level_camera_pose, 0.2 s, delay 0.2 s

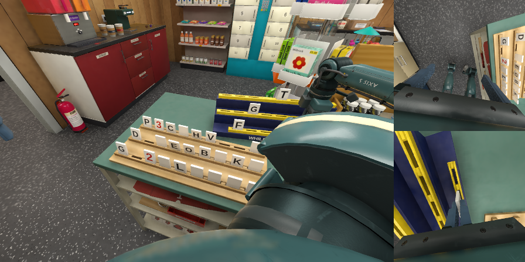R 407 372 463, 1 100 0, -18 0 -98, 6. L -363 171 149, 0 100 0, 73 0 68, 110. Base. Head -43 41. Camera 477, 0 66 75, 100 0 0
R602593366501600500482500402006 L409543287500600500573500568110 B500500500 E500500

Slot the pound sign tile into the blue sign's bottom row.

R601597366501600500482500402000
